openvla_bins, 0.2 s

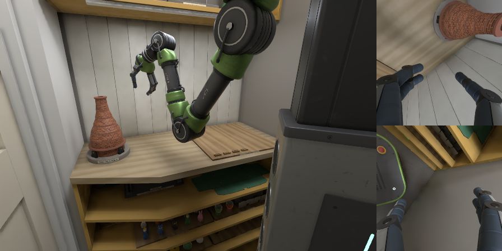R 537 288 714, 10 70 71, 38 -68 62, 126, tips 0 -75 146, 12 74 147, -12 74 147. L -215 -175 824, -25 78 57, -89 -41 17, 62, tips 0 40 146, 12 -39 147, -12 -38 146. Base. Camera 1239, 0 -95 -32

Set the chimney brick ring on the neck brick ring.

done
